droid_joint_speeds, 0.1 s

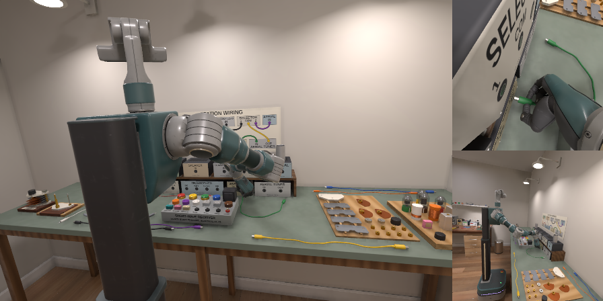R joints 55 32 -71 75 39 -82 151, 643 -179 25, 40 32 -86, -12 -91 -39, 3, tips 17 33 107, 18 57 107, 7 45 63, -10 43 56, -22 42 50. Torso joints 771. Base. Camera -475 -348 529, 95 21 -21, 21 -98 -6

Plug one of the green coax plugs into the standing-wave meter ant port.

[0.03, -0.04, 0.01, -0.10, 0.01, 0.02, -0.06, 1.00, 0.000, 0.000, 0.000, 0.000, 0.000, 0.000, 0.000, 0.000, 0.000, 0.000, 0.000, 0.000, 0.000, 0.000, 0.000, 0.000, 0.000, 0.000, 0.00]
